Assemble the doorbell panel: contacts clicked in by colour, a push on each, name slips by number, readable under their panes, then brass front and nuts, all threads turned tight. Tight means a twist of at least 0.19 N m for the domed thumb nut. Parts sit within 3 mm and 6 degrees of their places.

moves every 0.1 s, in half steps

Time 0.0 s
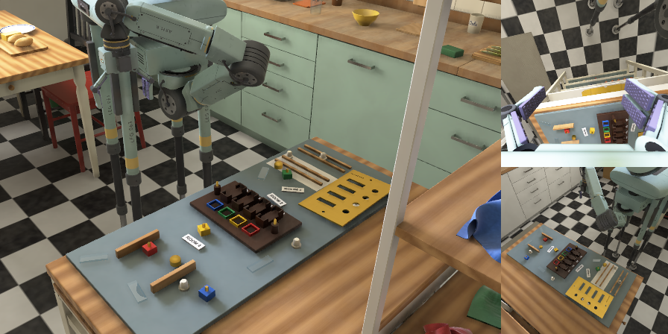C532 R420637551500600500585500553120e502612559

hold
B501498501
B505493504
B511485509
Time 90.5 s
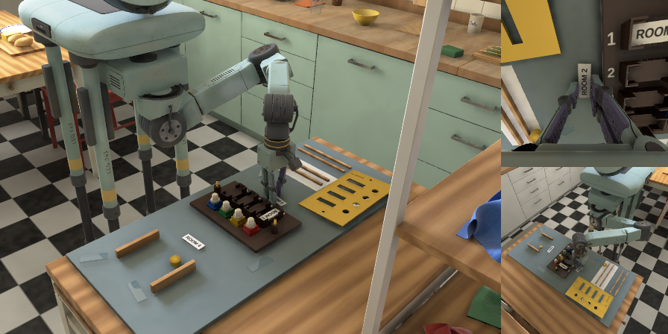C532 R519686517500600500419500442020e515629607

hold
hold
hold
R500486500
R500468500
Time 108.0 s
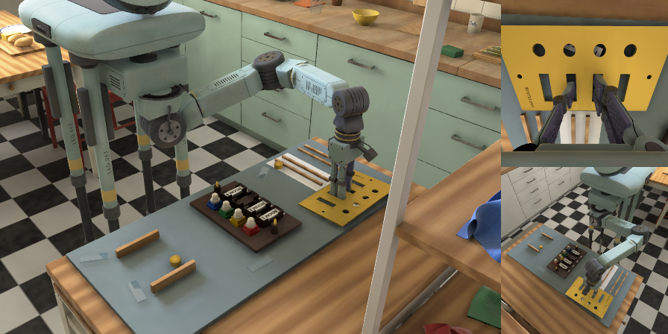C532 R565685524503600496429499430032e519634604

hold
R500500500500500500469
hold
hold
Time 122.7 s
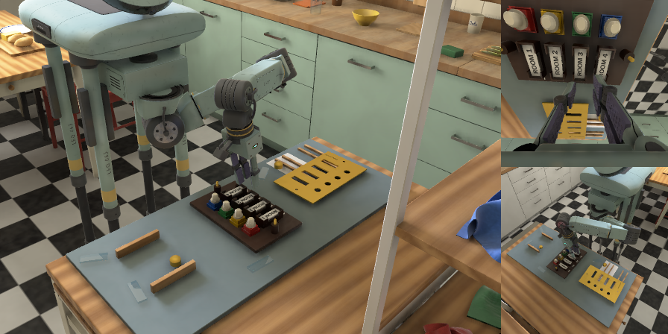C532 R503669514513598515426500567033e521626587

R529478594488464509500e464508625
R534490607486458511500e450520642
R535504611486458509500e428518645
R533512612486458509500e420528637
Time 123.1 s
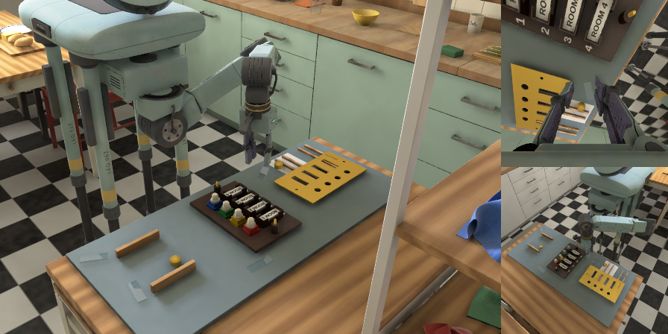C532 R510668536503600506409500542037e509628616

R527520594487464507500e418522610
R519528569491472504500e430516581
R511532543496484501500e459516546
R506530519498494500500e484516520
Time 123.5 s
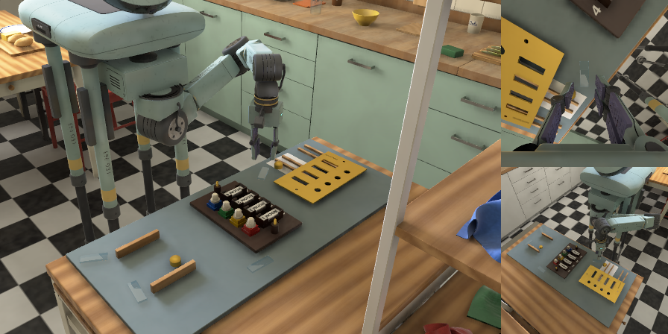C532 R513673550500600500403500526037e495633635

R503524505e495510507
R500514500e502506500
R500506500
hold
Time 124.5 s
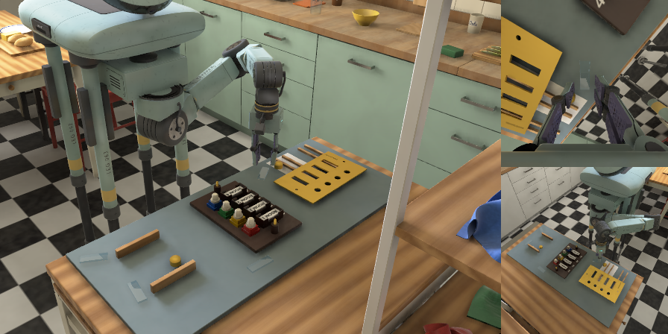C532 R513678550500600500403500526032e495636636

R500536500
R500534502
R500524502
R498514500
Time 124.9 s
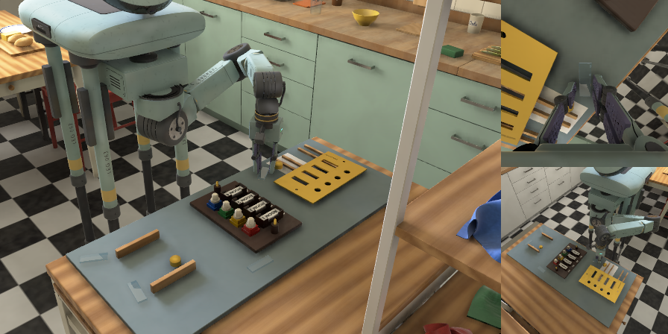C532 R514685550500600500403500526029e495639637

hold
hold
hold
R500500500500500500490
R500500500500500500481
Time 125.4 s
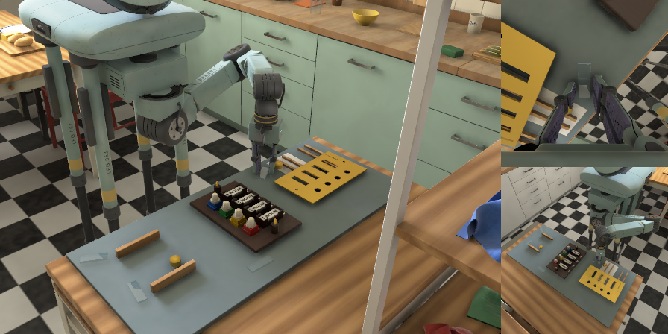C532 R513686550500600500403500526028e495640637

hold
hold
hold
hold
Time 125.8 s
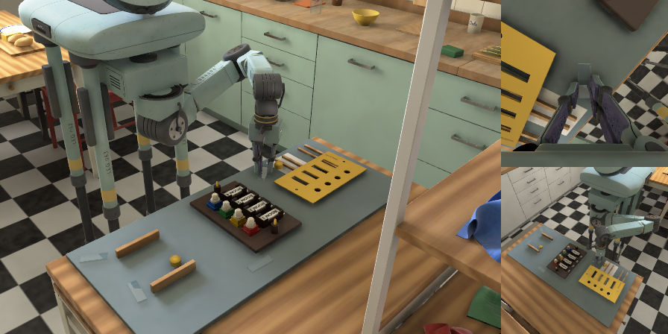C532 R513686550500600500403500526020e495640637

hold
hold
R502486500
R502470498
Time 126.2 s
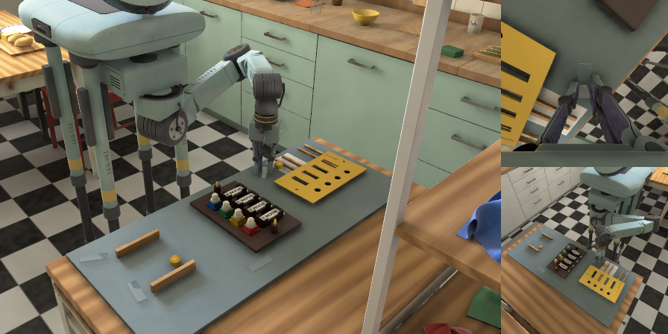C532 R513685550500600500403500526019e495639637

R500450492
R500436482502504500500
R501434457504512499500
R503442430506520499500
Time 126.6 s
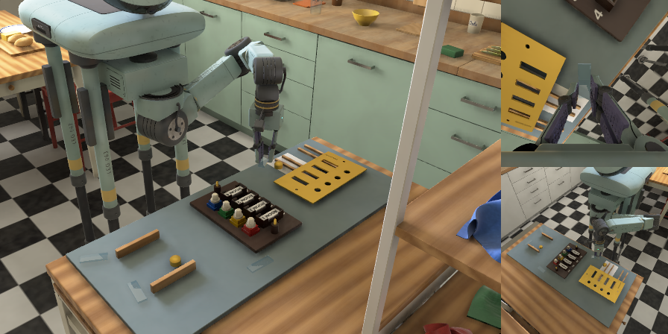C532 R514672545500600501404500529019e498632631

R505462403506528499500
R507482384505532497500
R506494370507536494500
R506500368507536494500
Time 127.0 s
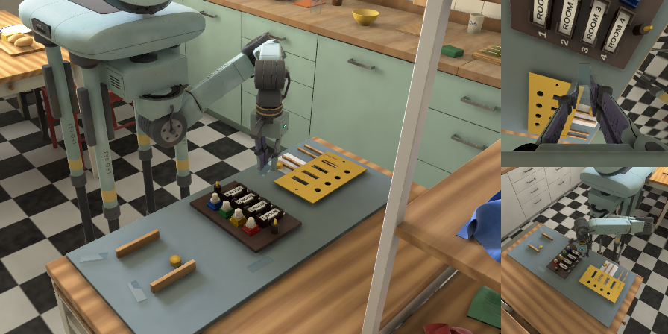C532 R515667522503600506413499550019e512622607

R504504370505536495500
R504510380503534493500
R503516403501528494500
R502520428501520496500
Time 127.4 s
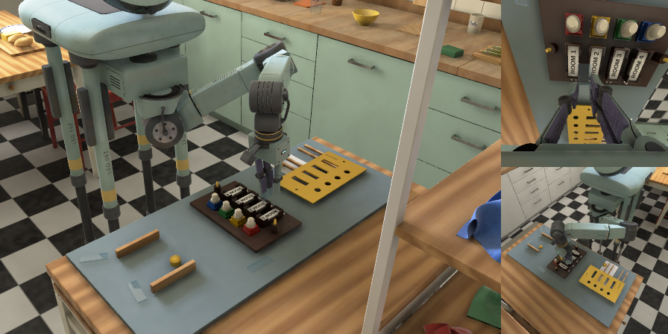C532 R516668497508599509428499569019e520620580

R503522458500512498500
R502522479500506498500
R501518496
R502512500
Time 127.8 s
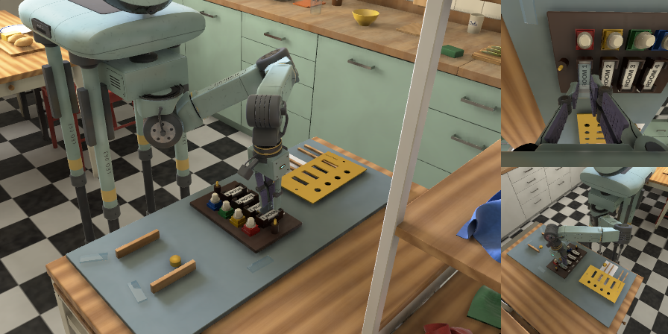C532 R516673491510599509432500573019e521622574

R502506502
hold
hold
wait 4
R500502500
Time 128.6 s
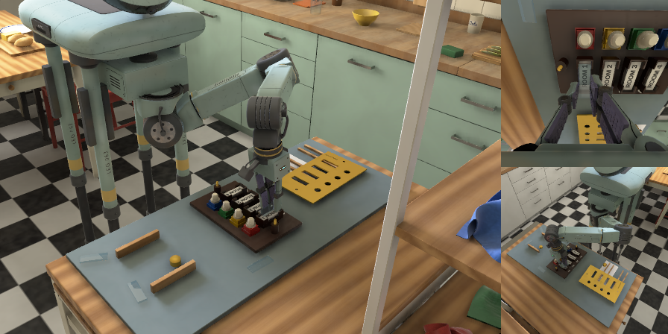C532 R516673491510599509432500573019e521622575

R498504500
R498508500
R500510500
R502510500
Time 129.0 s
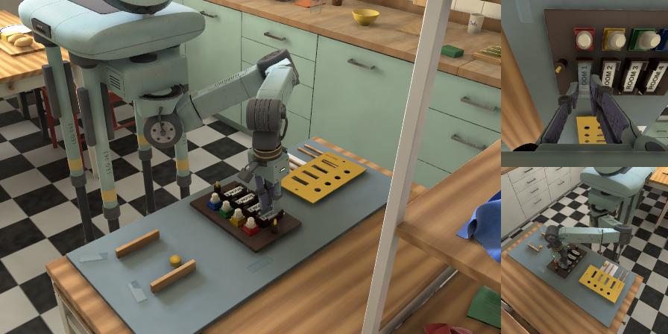C532 R516675491510599509432500573019e521623575

R500510500
R500508500
R500506500
hold
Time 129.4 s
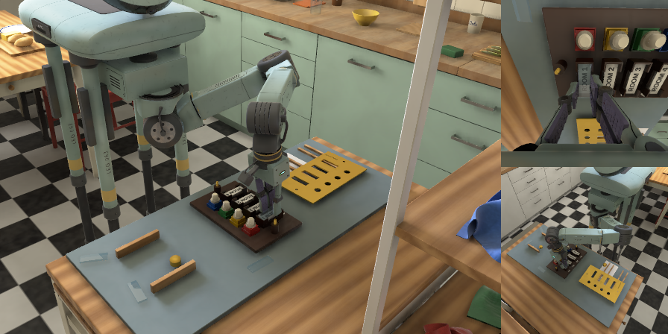C532 R516677491510599509432500573019e522623575

hold
hold
R500500500500500500510
R500500500500500500507
hold
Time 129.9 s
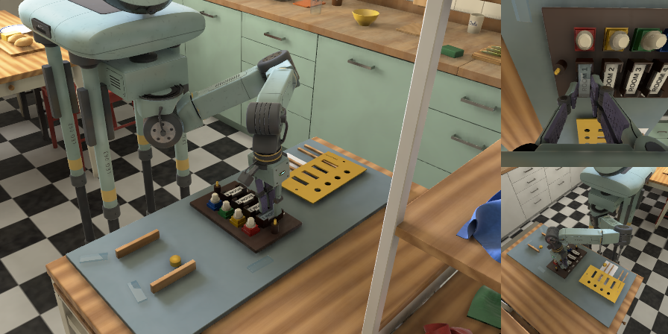C532 R516677491510599509432500573024e522624575

hold
hold
hold
R500494500
R500486498
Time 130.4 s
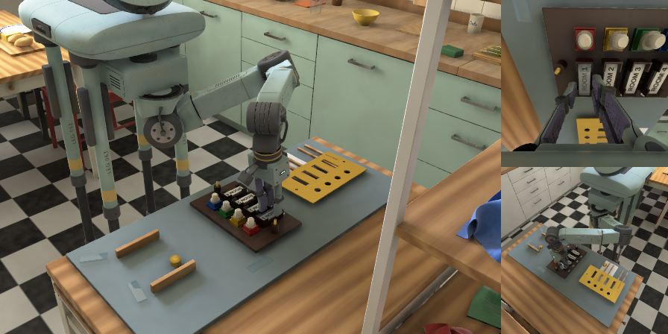C532 R516676491510599509432500573027e522623575

R498474492
R494466483498502502510
R489466461497504505500
R484470436495504505500
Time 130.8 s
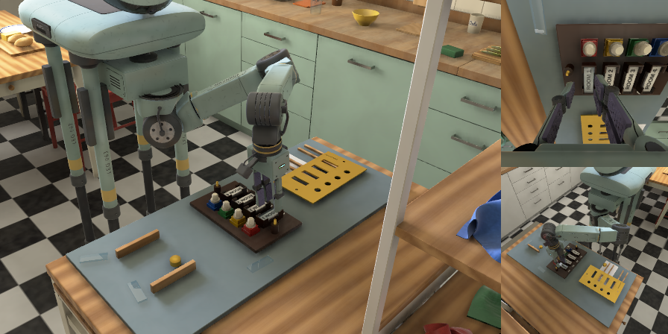C532 R515669485508599507433500574036e521621571

R477480413495504505500
R474490401493504506500
R473502397493504508500
R474512399493506508500
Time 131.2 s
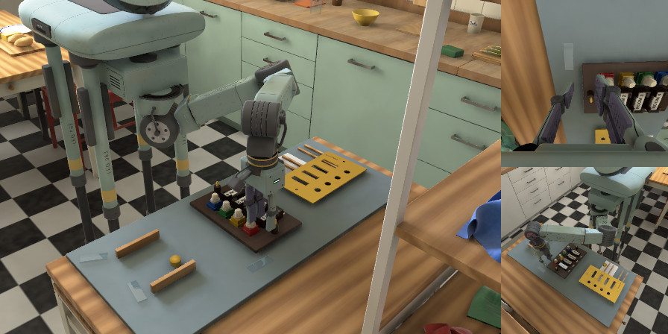C532 R509667464503600504435499576037e520622553

R477524415493506506500
R482530436493504504500
R489532461
R496530482
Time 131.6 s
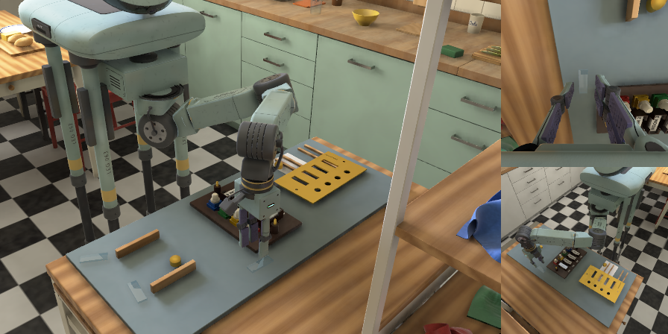C532 R506673453500600501437500578037e518626541

R501524496
R502514500
R500506500
hold
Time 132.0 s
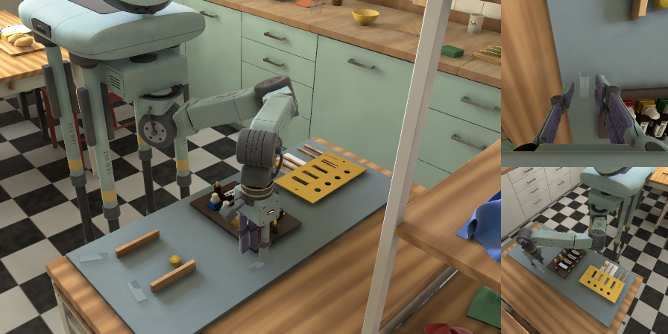C532 R506676452500600500437500578037e519628540

hold
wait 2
R500510500500500502492
R500520500
R500532500
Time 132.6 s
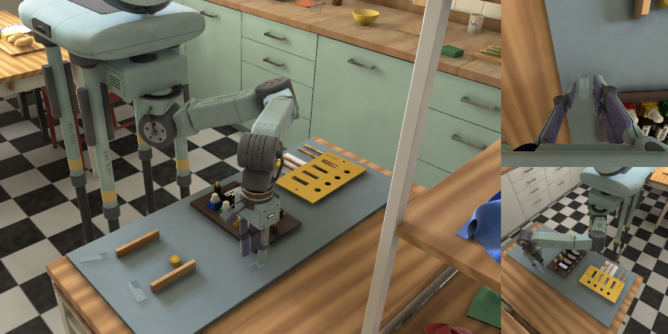C532 R506679452499600500437499578029e519629540

R500538500
R500534500
R502526500
R500512500
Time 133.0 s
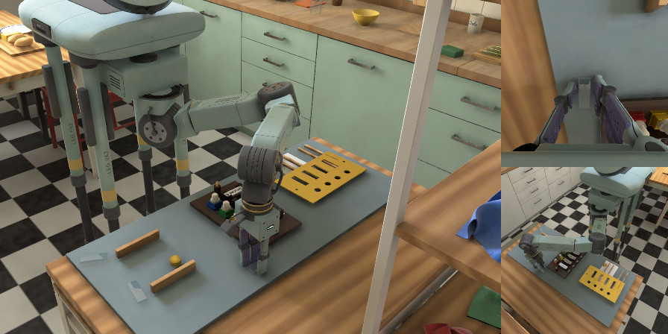C532 R506686452499600500437499578029e521632541

hold
hold
R500500500500500500481
hold
hold
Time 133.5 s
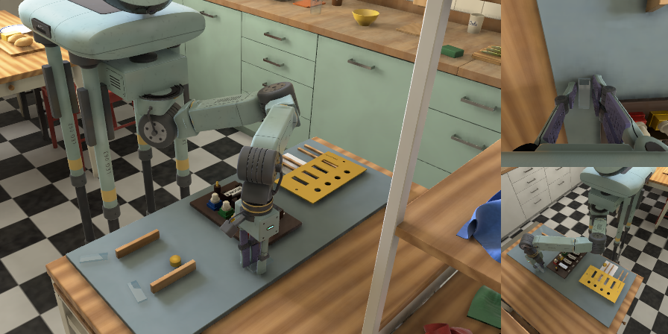C532 R506686452499600500437500578025e521632541

hold
hold
hold
hold
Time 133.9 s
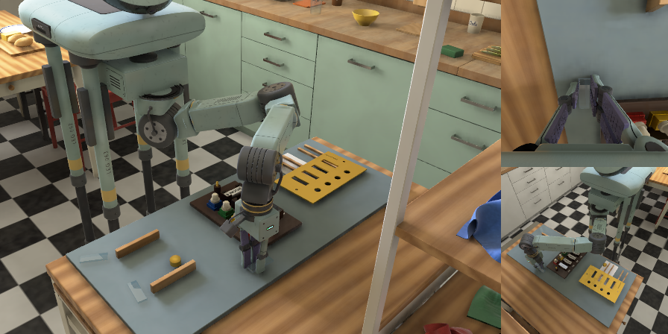C532 R506686452500600500437500578020e521632541

hold
R500486498
R500470500
R500448508
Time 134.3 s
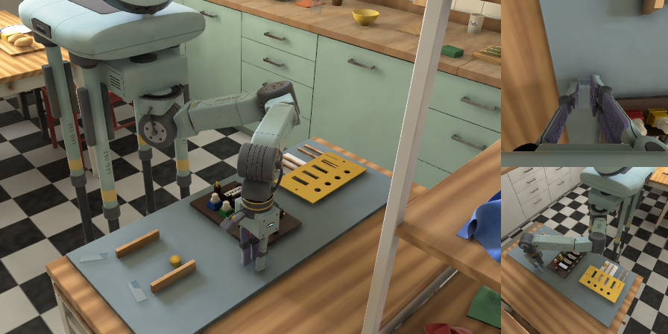C532 R506683452499600500437499578019e520631541

R500434520498498500500e492464520
R500434545497498503500e500464547
R499442572497498505500
R501462598496496509500
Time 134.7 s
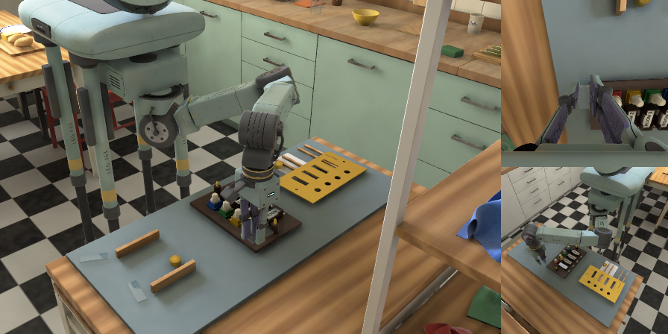C532 R506669461498600498436501577019e520624550

R499482615496494509500
R500498619496494509500
R498508611496496509500
R498516595498496509500
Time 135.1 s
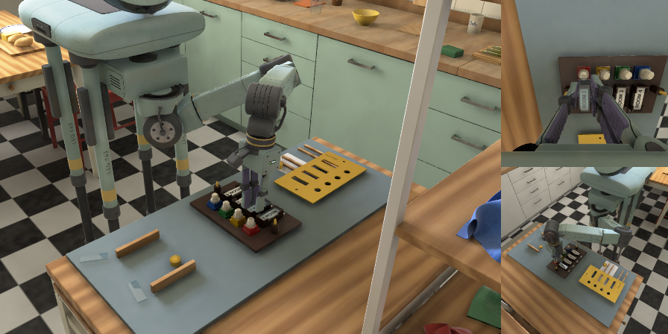C532 R506667485493599492433501575019e523626577

R498520576498496509500
R500522545
R500522520
R499518506
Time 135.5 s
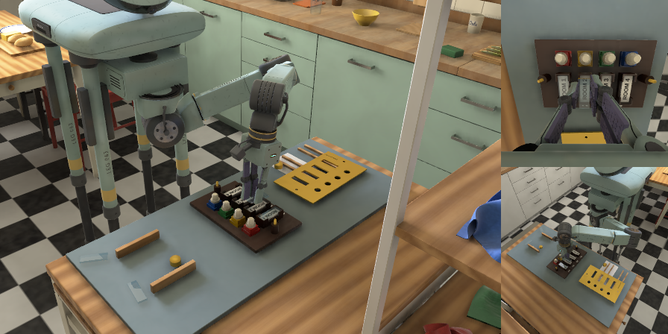C532 R505672496489599491432499573019e523631589

R500512502
hold
hold
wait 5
R500502500
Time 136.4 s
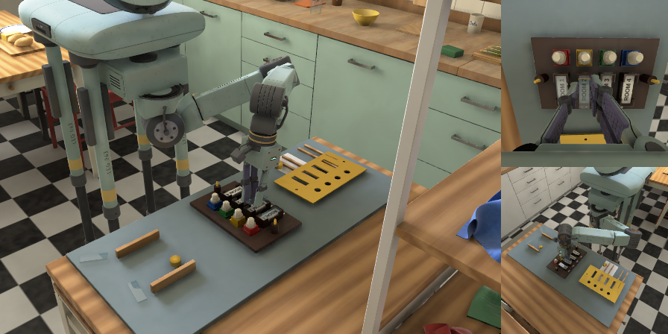C532 R505673496489599491432499573019e523632589

R500504500
R500508500
R500510500
R500510500
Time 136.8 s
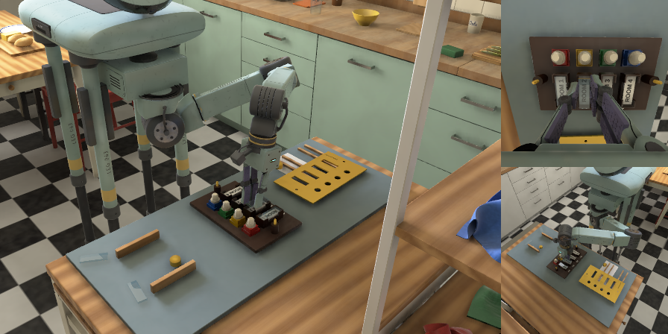C532 R505674496489599491432499573019e523632589

R500510500
R500508500
R500506500
hold
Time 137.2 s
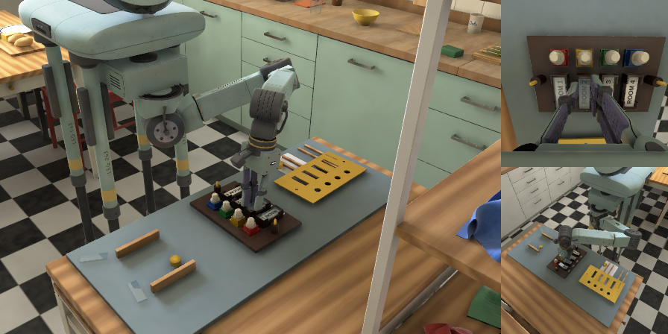C532 R505676496489599491432499573019e524633589

hold
R500500500500500500510
R500500500500500500507
hold
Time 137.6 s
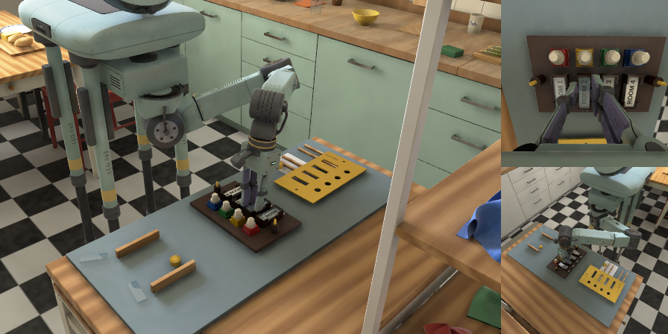C532 R505676496490599491432499573026e524633589

hold
hold
hold
R500494500
R500486500
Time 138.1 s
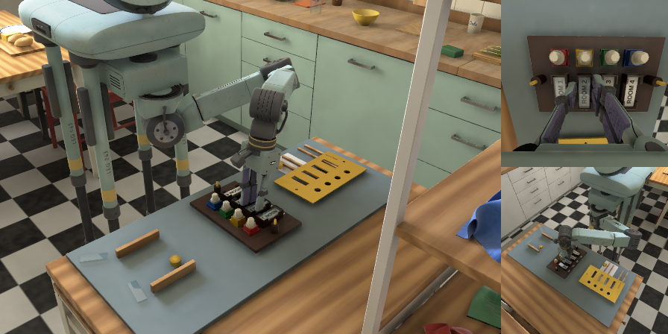C532 R505676496489599491432499573027e524633589

R495474495500496500500
R487466488500492500510
R474466473502482498500
R456470457502472498500e497470447
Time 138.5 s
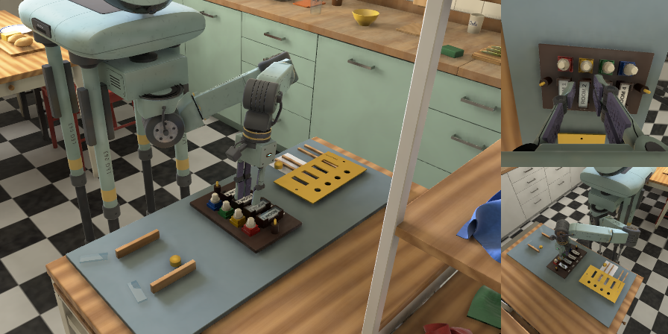C532 R501669492491599491425500566035e522628586

R435480439503460497500e503482421
R422490423503450497500e505494394
R410496409503442497500e498494371
R398498398503434497500e486496352
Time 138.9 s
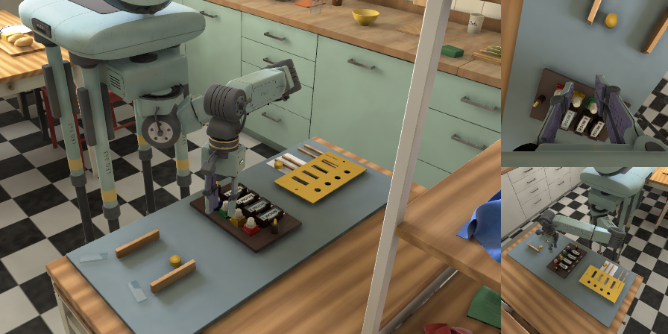C532 R484667475496600492406499534037e523625564

R392500393505430497500e467494343
R390502393506428499500e447488346
R392500393504428499500e437496352
R398500400504434501500e428500368
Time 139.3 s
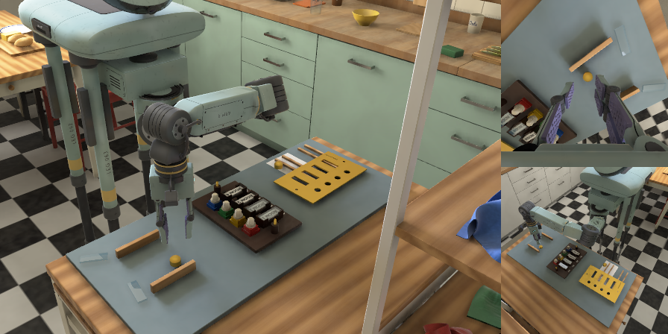C532 R461667452501600497401500483037e513623531

R408508410502440502500e424496390
R422514423502448502500
R442520441500460502500
R457528454500470502500
